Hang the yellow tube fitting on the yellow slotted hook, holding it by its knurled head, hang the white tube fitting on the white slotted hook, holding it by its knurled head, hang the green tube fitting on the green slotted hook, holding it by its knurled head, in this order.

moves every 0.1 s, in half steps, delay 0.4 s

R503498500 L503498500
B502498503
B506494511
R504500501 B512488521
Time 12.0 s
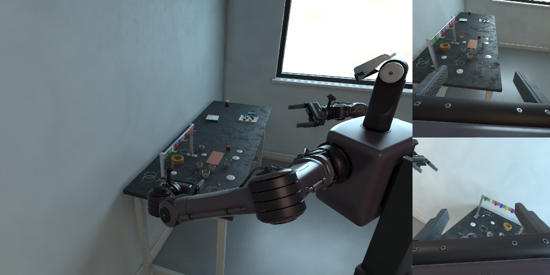C526 R601613533401507492490464593110e708662504 L486640447527529592596500472110e537582352

B519481532
B525476541
B530471550
B535467558
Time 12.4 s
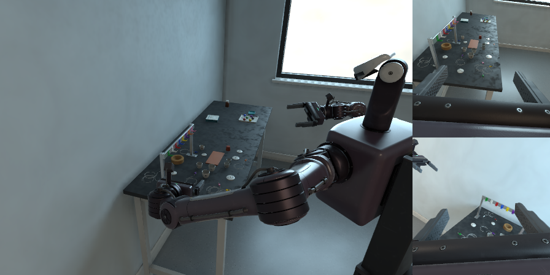C526 R599613534401507490488464592110e707661507 L486640445525529593597500474110e538582352

B540463565
B543461570
B546459575
B547458577
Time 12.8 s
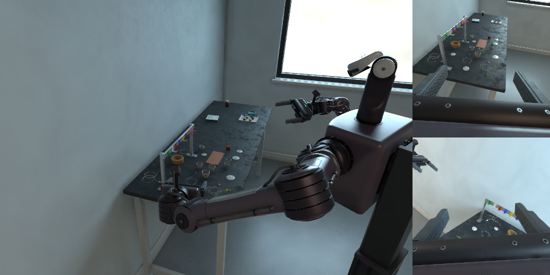C526 R588613545403507476475464590110e700662529 L488640441512529595599500487110e550582354

B548457578
B548457578
B547458577
B544460573
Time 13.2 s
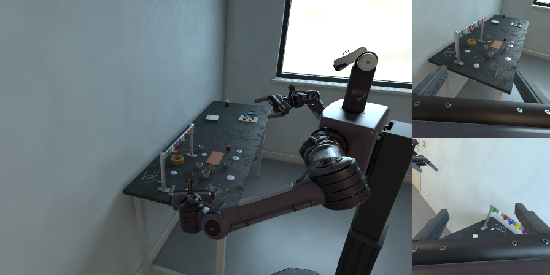C526 R566613557411507456456464582110e680661565 L491640434491529595600500510110e571582363

B541462568
B538465562
B533469555
B528474546
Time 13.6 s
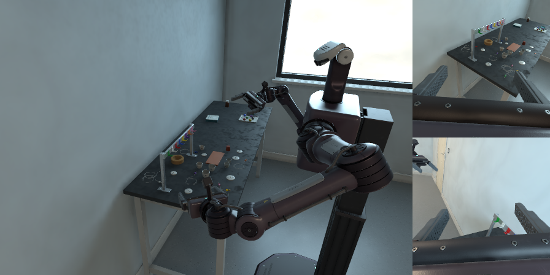C526 R541613564424507436438464570110e649661599 L497640427469529590594500533110e591582376

B522479537
B516485528
B510490517
B504496507
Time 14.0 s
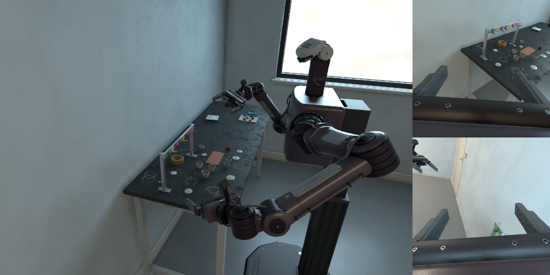C526 R520614566437507423426464557110e619662620 L502640423453529583587500549110e605582391

hold
hold
hold
hold
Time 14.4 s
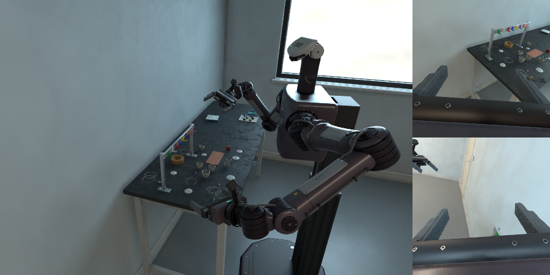C526 R512613565443507418422464552110e603662628 L504640421447529579583500556110e610582399

hold
hold
hold
hold
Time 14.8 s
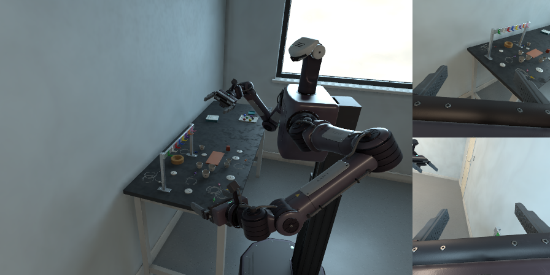C526 R512613564443507419422464552110e603662628 L505640420447529580583500556110e610582399

hold
hold
hold
R503500502e505494496 L502500504e494494498
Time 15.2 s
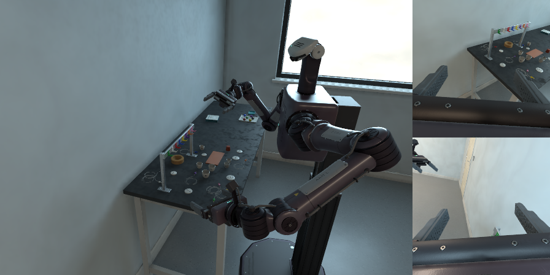C526 R512613565442507419422464552110e603662628 L505640421447529580583500556110e610582399

R503500502e512490494 Le491488496
Re516484491 Le487484494
R503502502e520482489 Le487482494
Re521478488 Le485480494
Re522474489 Le483478493
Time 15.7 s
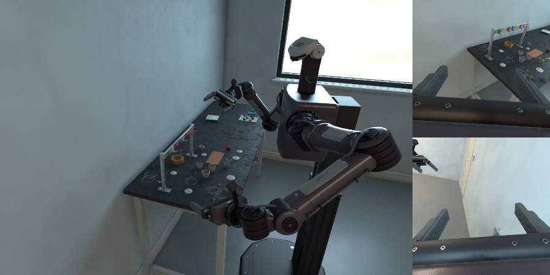C526 R512613565443507418422464552110e603661628 L505640421447529579583500556110e610581399

Re524472487 Le481476492
Re524470487 Le480476493
Re522468489 Le480478493
Re521468488 Le480478493
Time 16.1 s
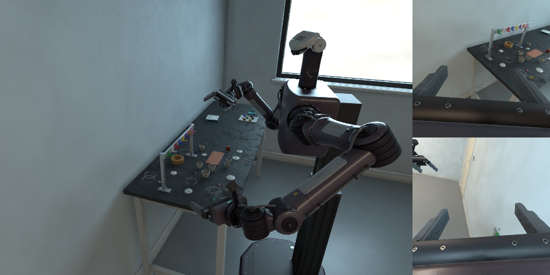C526 R512613565442507419422464552110e608657626 L505640421447529580583500556110e608577397

Re521466488 Le480478493
Re517468490 Le482480495
R503498502e513472492 Le483484496
Re512476494 Le486486495
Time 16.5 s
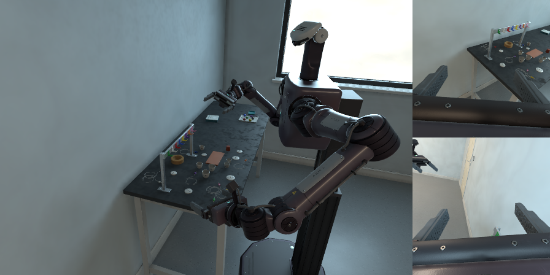C526 R512614565443507418422464552110e613651623 L505640421447529580583500556110e604572396

Re508480496 L502496501e488490496
Re504486498 Le492492497
hold
hold
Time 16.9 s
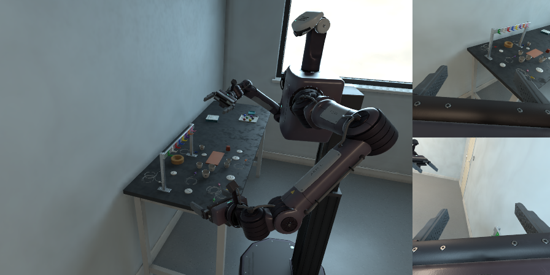C526 R512613565443507418422464552110e617644620 L505640421447529580583500556110e600567395

hold
hold
R501502496496498492460 L495506511501498498460
R499510487490498479460 L481516523501494498460
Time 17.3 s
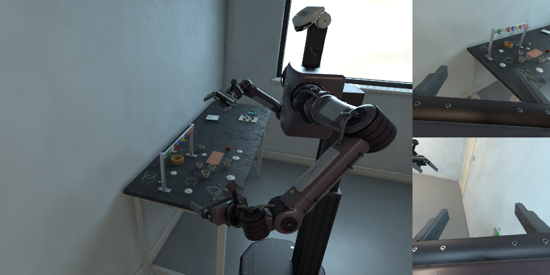C526 R512614565443507418422464552110e619641620 L505640421447529580583500556110e598566394

R495520479485496462460 L464532541501490496460
R493528471479494449500 L451546556500488493500
R493534468479496439460 L447554565501486491460
R496536468480498437460 L452556569501484491460
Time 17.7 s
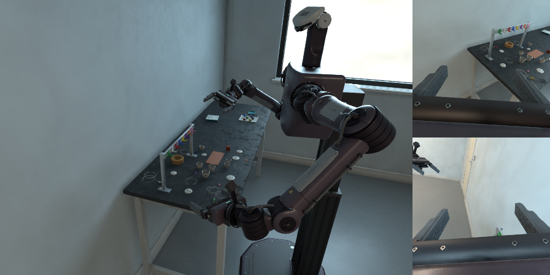C526 R512614564444508418420469552110e618641620 L503641422446529579582499557110e598566394

R499538470483500437460e466486513 L461558573502484490460
R502540472486502436460e466482520 L467560575501484488464
R502544477489504436460e466478525 L473560577498484489500
R499546480490506437472e465480519 L479560578498484489500
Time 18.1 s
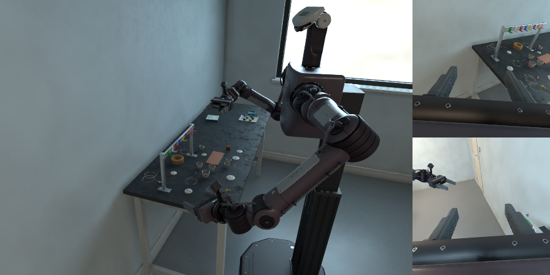C526 R510621557451517414415511551070e611641620 L492652434440531574577494564071e590572393

R500546483493510437500e466478520 L485560580498484486500
R503548485495512438500e467482516 L491560579498484486500
R504550491499514438500e467480516 L500558580498484486500
R506552492499516438500e466474518 L507556581496484485500
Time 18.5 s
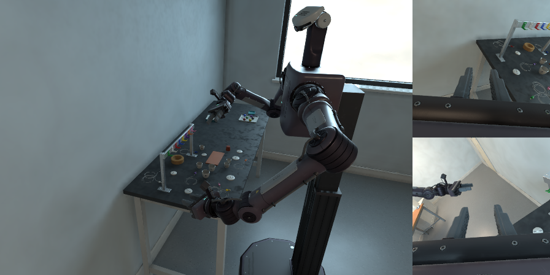C526 R509631550461529413432555549034e605638624 L485666451435536567568488573028e580580394

R505554496501520440500e468476514 L514552578494484484500
R504554501504522442500e466480510 L520550580494486484500
R505556503506524443500e465480508 L525548579494486484500
R505558506508526442500e467476509 L529546577494486484500
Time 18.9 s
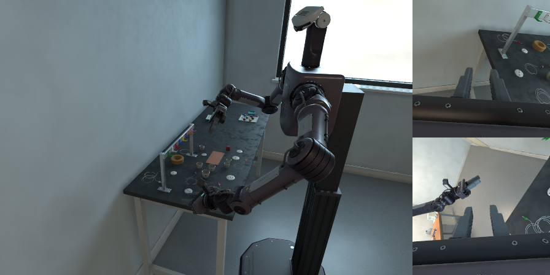C526 R509642547470543415470580551027e598633628 L483680468432544558557482580028e571590398

R508560510509528445500e468484500 L535540576494486484500
R508560513512530448500e471488497 L539536574493488483500
R508562513513532450500e471490497 L546534571493488483500
R509562516514532451500e470486498 L550530569491488484500
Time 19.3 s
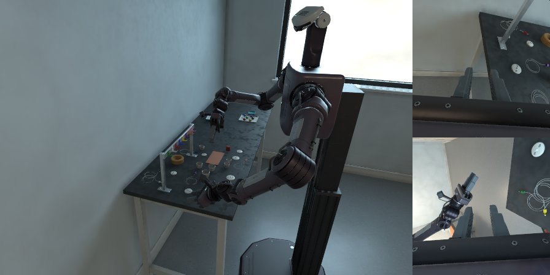C526 R509655547479557421517582555027e591629631 L487691486432555549545479587028e563599403

R511566520516534453500e471488497 L553526567490488483500
R511568522518536457500e474494489 L553520564490488483500
R515576520520538458500e474494489 L559516563491488481500
R518580520520538460500e474500484 L561510560489488480500
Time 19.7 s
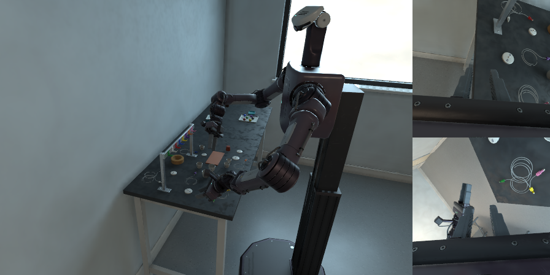C526 R510669550487571430559562552027e586625631 L496700502436566539534479592028e556608411

R524588514522534464500 L563508556488490482500
R530592506522530469500 L564504555488490482500
R533582494516520477500 L567500551488490479500
R532566486510510485500 L569498548488490479500
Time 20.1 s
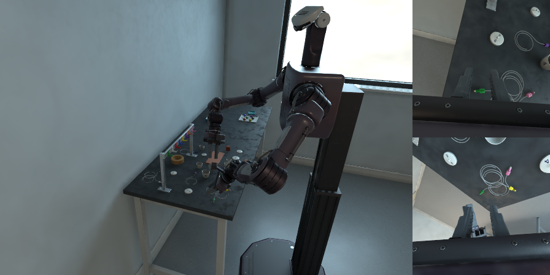C526 R513685554496582443588530537027e580624630 L508704516442577528522482596028e552617420

R524544487506504492500 L570500546485490480500
R516524491 L568504543483490479500
R511508495 L558518533485492480500
R506502499 L542532524488494482500
